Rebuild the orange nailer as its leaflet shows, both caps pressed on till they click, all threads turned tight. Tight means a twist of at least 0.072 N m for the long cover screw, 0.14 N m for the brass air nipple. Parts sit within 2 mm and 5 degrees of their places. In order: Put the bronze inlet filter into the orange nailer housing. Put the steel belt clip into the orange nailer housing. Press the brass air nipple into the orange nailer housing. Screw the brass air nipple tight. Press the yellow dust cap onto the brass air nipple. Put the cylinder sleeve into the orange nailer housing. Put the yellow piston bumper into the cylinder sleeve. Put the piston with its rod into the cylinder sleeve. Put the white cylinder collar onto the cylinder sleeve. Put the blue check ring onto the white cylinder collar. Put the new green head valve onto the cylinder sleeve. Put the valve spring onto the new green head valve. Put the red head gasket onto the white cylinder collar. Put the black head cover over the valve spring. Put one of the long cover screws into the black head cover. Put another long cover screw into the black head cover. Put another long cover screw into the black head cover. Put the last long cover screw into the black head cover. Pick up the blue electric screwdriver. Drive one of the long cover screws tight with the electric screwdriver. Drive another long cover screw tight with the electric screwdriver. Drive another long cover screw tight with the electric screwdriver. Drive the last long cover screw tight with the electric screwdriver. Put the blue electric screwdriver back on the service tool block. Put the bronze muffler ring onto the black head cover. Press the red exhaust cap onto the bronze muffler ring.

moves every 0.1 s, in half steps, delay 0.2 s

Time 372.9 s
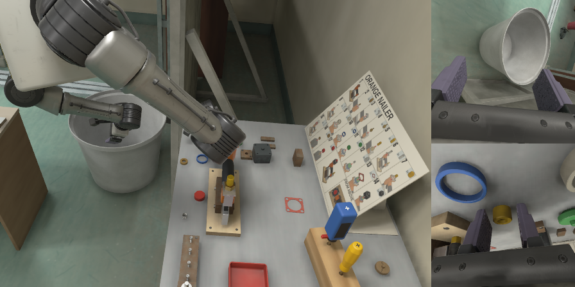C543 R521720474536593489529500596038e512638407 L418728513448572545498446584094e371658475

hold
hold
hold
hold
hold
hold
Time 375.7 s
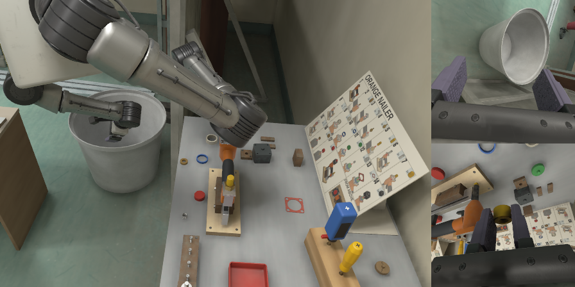C543 R506672478536593489529500596024e522625408 L418725513448572545498446584094e371657475

R500450500e502456500 L500450500e498458498
R500456500e500458500 L500456500e500458498
R500460500e500458500 L500460500e502458500
R500460500e500458500 L500460500e502458502
R500460500e500458500 L502460500e502458502
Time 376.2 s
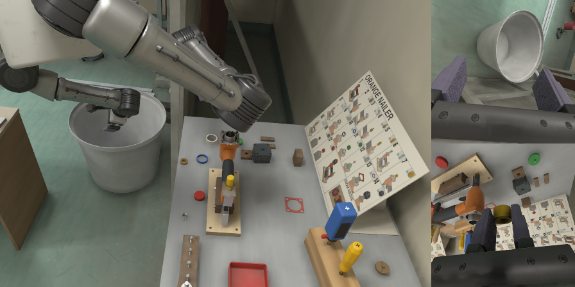C543 R506659478536593489529500596024e522613408 L418712513448572545498446584094e370645475

R500456500e500458500 L500456500e500458500
R500458500e500458500 L500458500e500458500
R500458500e500458500 L500460500e500458500
R500458500e500458500 L500458502e500458500
R500458500e500458500 L500456500e500458500
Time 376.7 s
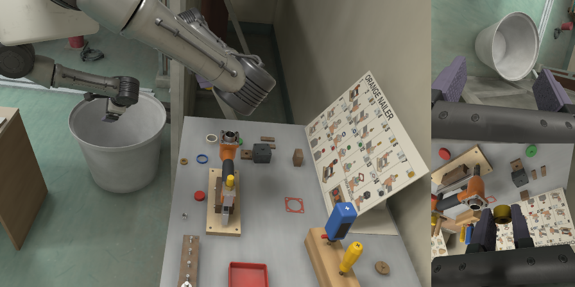C543 R506647478536593489529500596024e522602408 L418701512448572545498446584094e370634475

R500460500e500458500 L500460500e502458500
R500468500e498460500 L500470500e504460502
R500482500e498474500 L500482500e504472504
L500494500
R500500500
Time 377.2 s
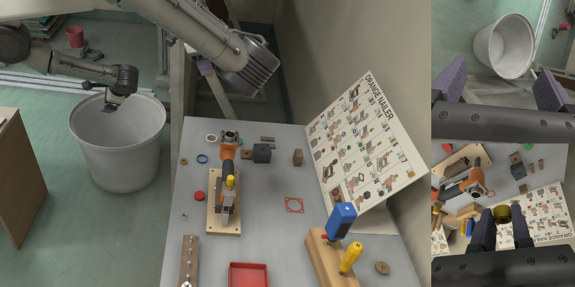C543 R506637478536593489529500596024e522590408 L418691513448572545497446584094e371622475

hold
hold
hold
R502500498
R513512486500504500500
R530534460500512500500e508498461
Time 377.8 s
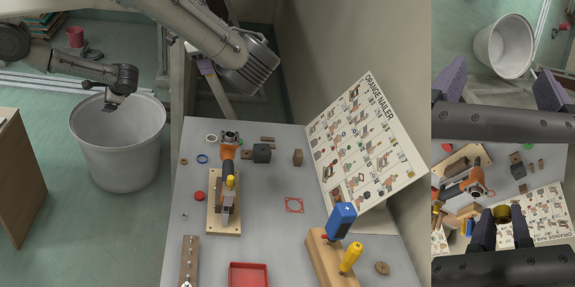C543 R507637478536593489529500596024e522589408 L418691513448572545498446584094e371621476

R548558428500520500500e513494434
R560570405500524502500e510492414
R559570397500524502500e508490411
R549558404500522500500e505490421
R532536432500514498500e502492445
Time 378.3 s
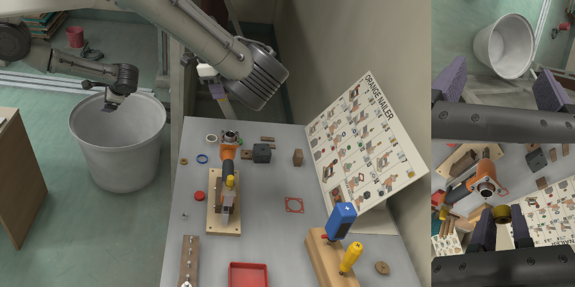C543 R518650461533593484544500590024e524588395 L418690513448572545498446584094e371621476

R514516466500506500500e499494474
R503504492500502500500
R500500500
R500500500
hold
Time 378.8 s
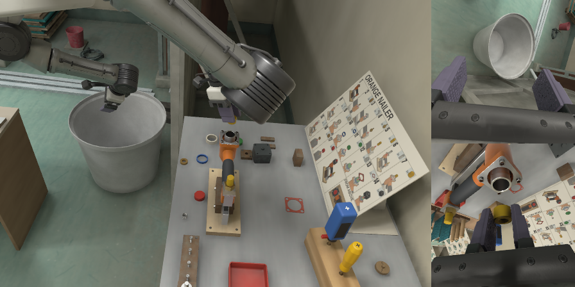C543 R524657449532593481552500586024e524586383 L418690513448572545498446584094e371621476

R500514500
R500534500
R500544500
R500542500
R500528500
hold
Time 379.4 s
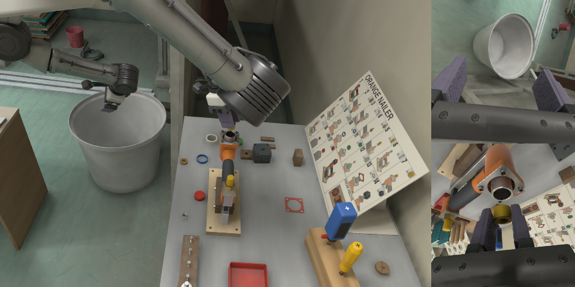C543 R524663449532593481552500585024e523589384 L418690513448572545498446584094e371621476

R500500500500502500500
R500500500
hold
R502500500
R504502498
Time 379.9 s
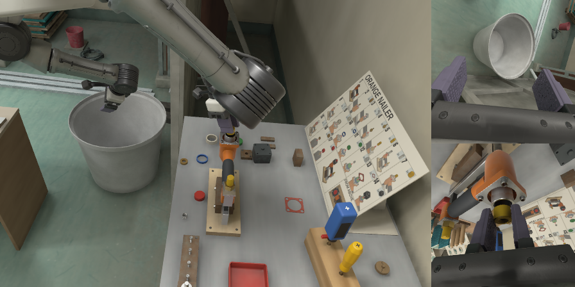C543 R524667449532593481553500585024e521591384 L418690513448572545498446584094e371621476

R504506498
R502508498
R500510500
R500510500e503500506
R500510500
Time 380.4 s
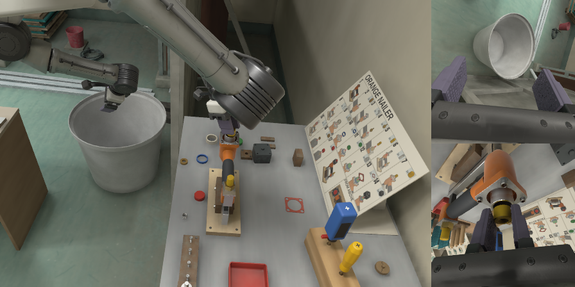C543 R524668449532593480553500585024e521591384 L418690513448572545498446584094e371621476

R502512500
R500508500
R500500500
hold
hold
